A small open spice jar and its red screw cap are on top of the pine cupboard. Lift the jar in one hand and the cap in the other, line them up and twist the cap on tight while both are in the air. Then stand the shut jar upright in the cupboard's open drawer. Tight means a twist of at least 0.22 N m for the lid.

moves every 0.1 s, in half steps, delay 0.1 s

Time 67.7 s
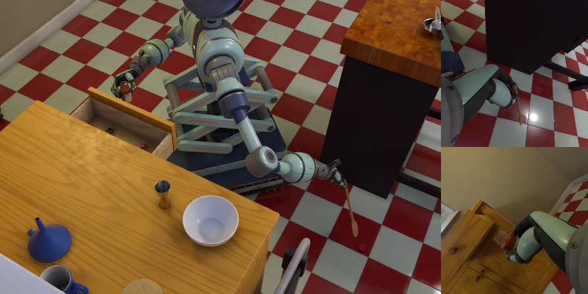C551 R404867629526501404404495474036t516521624i521572625m504572626r488572622e455887751 L642937554566564460488456411000t516452621i522432629m504443624r490457556e545852523

R502508499e489508495 L504510499e494502495
Re489498498
hold
hold
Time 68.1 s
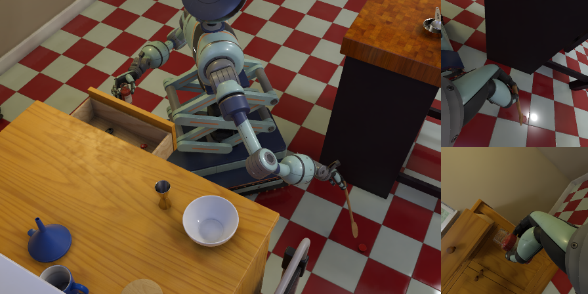C551 R404869629526500404404495474036t516521624i521572625m504572626r488572622e455890751 L642938554566564460488456411000t516452621i522432629m504443624r490457556e545855523

Rt500523494r500496499 L507506495498498501500
L511510492497496500500
L521516488499494498500e514490502
L527524483499492498500
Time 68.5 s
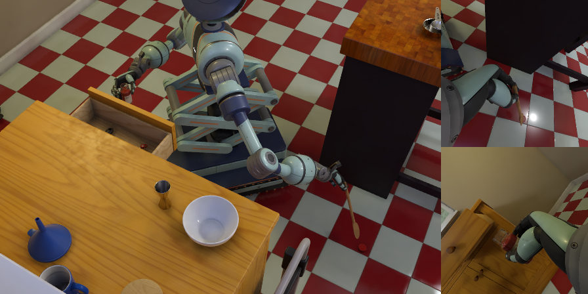C551 R404869629526500404404495474036t516521624i521572625m504572625r487571622e455890751 L643940553567563460490455411000t516452621i522432629m504443624r490457556e546855523

L533526477497492500500
L533530477497490500500e518510514
L535530477497490500500e513520518
L537530476497490500500
